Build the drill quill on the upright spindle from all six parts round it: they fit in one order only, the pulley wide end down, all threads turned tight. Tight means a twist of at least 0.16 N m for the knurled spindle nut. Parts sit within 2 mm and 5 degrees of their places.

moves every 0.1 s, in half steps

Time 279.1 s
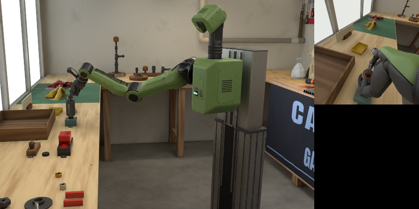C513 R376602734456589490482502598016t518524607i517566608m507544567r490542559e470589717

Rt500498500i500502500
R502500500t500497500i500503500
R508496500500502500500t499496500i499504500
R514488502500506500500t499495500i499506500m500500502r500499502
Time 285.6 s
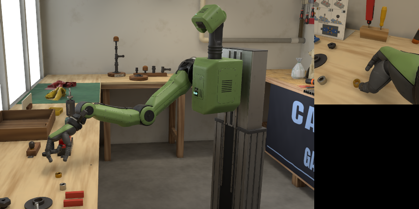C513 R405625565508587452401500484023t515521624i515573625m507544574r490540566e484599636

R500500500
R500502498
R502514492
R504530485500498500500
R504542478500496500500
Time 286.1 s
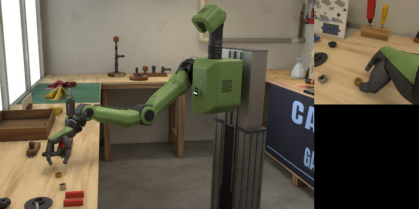C513 R406627564508587452401500483023t515521624i515573625m507544574r490540566e485599635

R504546476
R503540482500498500500
R503528488
R501512494
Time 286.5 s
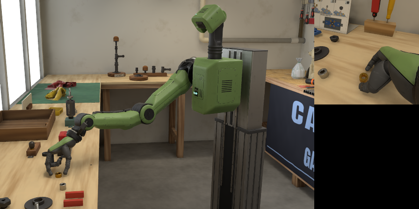C513 R406637560510587452402500481023t515521624i515573625m507544574r490540566e484597634

hold
hold
R500502500t500504500i500496500
Rt500512500i500488500
hold
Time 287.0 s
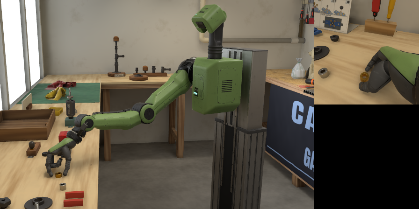C513 R407637559509587452402500481018t516524625i515569626m507544574r490540566e484597634

Rt500504499i500497499
Rt500507498i501493498m500500497r500500498
Rt500508497i501492497r500500497
R500500500t499505499i500496499m500500497
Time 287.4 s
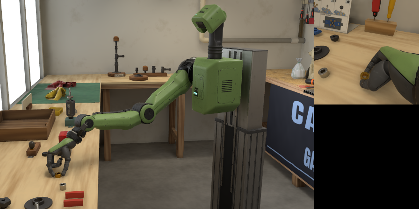C513 R407637559510587452402500481010t516529624i515564625m507544572r490540564e484597634

Rm500500497r500500497
Rm500500497r500500497
Rm500500497
hold
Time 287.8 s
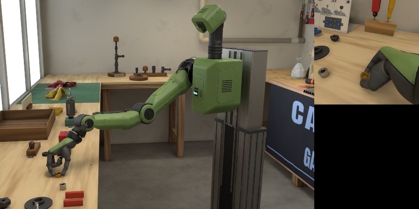C513 R407637559510587452402500481010t516529624i515565625m507544568r490540561e484597634

R500498500i501496499m500500498r500501499
R498482501
R496464509
R486448529500506500500
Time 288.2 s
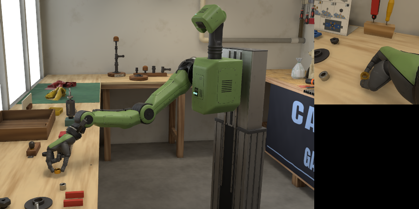C513 R406633560509587452402500481010t515529624i516565625m507544567r490541560e484597634

R476442554500510500500
R467446574500516500500
R465456588500518500500
R466460592500520500500t501504499
